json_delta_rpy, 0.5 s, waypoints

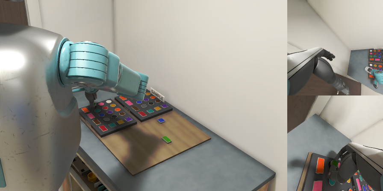R 551 -109 33, 3 -10 -99, 98 18 1, 11, tips 18 28 107, 18 64 108, 7 45 63. L 472 -8 598, 0 0 -100, -100 0 0, 96, tips 15 12 123, 21 -106 124, 4 -106 125. Base. Camera -668 -440 830, 86 7 -51, 10 -99 3

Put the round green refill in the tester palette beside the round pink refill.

{"right": {"position": {"x": -1.0, "y": -0.8, "z": -6.2}, "rotation": {"roll": 0.6, "pitch": 0.1, "yaw": 0.0}, "grip": 0.00, "thumb": {"thumb_x": -0.1, "thumb_y": 5.4, "thumb_z": -2.7}, "index": {"index_x": 1.0, "index_y": -6.1, "index_z": -2.5}, "middle": {"middle_x": 0.0, "middle_y": 0.0, "middle_z": -0.1}}, "left": {"position": {"x": 0.3, "y": 0.1, "z": -0.5}, "rotation": {"roll": 0.0, "pitch": 0.0, "yaw": 0.1}}, "base": {"forward": 0.3, "left": 0.2, "turn_left": 0.0}}
